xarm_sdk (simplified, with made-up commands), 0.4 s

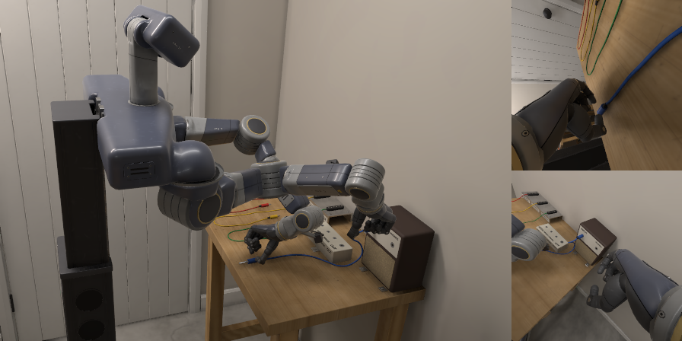R 501 -223 254, -7 20 -98, 94 34 0, 15, tips 18 26 106, 17 68 108, 6 44 74, -10 40 66, -21 39 60. L 356 78 17, -57 -3 -82, 5 -100 0, 14, tips 17 -27 106, 17 -67 108, 6 -44 74, -10 -40 66, -22 -39 59. Base. Camera -156 -1070 867, 37 84 -41, 93 -37 7
right.set_servo_cartesian([501.3, -223.4, 253.6, -179.9, -12.3, 110.1])
right.set_gripper_position(131)
right.move_thumb(17.5, 25.9, 106.1)
right.move_index(17.2, 67.8, 107.6)
right.move_middle(6.4, 43.6, 74.4)
right.move_ring(-9.9, 40.2, 66.2)
right.move_little(-21.5, 39.2, 59.8)
left.set_servo_cartesian([356.3, 77.5, 17.1, 180.0, 34.9, 2.7])
left.set_gripper_position(124)
left.move_thumb(17.0, -26.5, 106.5)
left.move_index(17.3, -67.4, 107.6)
left.move_middle(6.4, -43.5, 74.4)
left.move_ring(-9.9, -40.5, 65.8)
left.move_little(-21.6, -38.7, 59.1)
base.move(0.0, 0.0, 0.0)

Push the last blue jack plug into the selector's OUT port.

right.set_gripper_position(134)
right.move_thumb(17.4, 25.8, 106.0)
right.move_index(17.2, 68.4, 107.2)
right.move_middle(6.3, 43.9, 74.5)
right.move_ring(-10.0, 40.3, 65.7)
right.move_little(-21.2, 39.2, 59.9)
left.set_servo_cartesian([356.6, 77.2, 0.0, 180.0, 35.1, 3.2])
left.move_thumb(16.9, -26.4, 106.7)
left.move_index(16.6, -67.2, 107.8)
left.move_middle(6.4, -43.6, 74.9)
left.move_ring(-9.9, -40.8, 66.0)
left.move_little(-21.3, -38.7, 58.3)
base.move(0.1, 0.1, 0.0)
